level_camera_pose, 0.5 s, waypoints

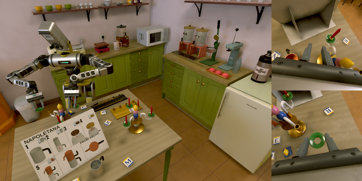R -791 758 935, 38 71 -59, -84 0 -54, 49. L -486 692 865, -1 73 -69, -100 0 2, 30. Base. Camera 914, -2 55 84, 100 3 0
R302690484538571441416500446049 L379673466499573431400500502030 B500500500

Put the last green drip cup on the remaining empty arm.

R310673483538571440415501447039 L405678483508573432401500488030
